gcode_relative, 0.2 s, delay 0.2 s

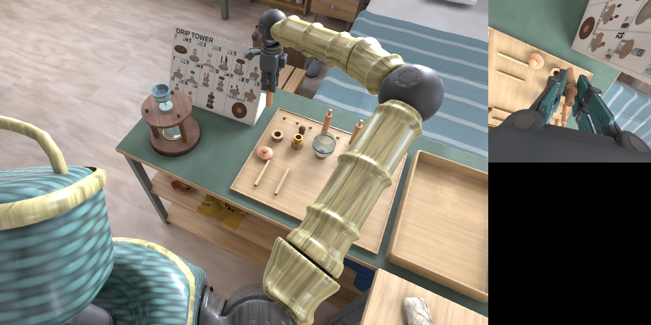R 864 -262 247, 0 0 -100, 95 -31 0, 20. Camera 1 -215 1065, 54 3 -84, 3 -100 -2

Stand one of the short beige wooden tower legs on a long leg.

G91 G1 X-6.1 Y40.6 Z23.7 A-0.2 B-0.1 C1.8 S0.5
